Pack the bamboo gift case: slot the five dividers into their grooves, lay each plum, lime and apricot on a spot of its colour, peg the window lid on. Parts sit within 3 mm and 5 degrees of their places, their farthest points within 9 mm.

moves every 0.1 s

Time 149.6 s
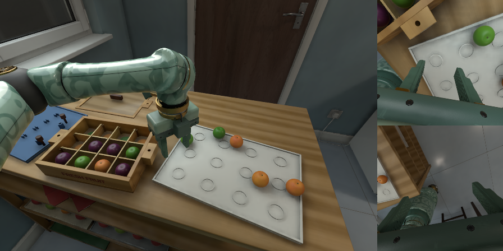C541 R633542281500600500590500456110e625514214 L495595329499600500584501554054e421546326 E526541

L551501487
L551501487
L552501487
L552501487
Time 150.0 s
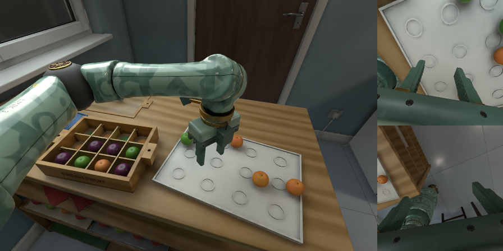C541 R633542281500600500590500456110e625514214 L518595323499600500584501554054e443545330 E526541

L551501488
L551501488
L551501488
L551501488
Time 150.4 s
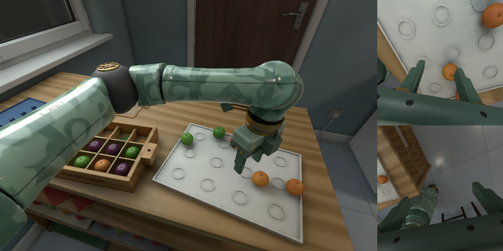C541 R633542281500600500590500456110e625514214 L541596318499600500584501555054e466545327 E526541

L551501488500500499500
L551502488
L550503488
L546505489
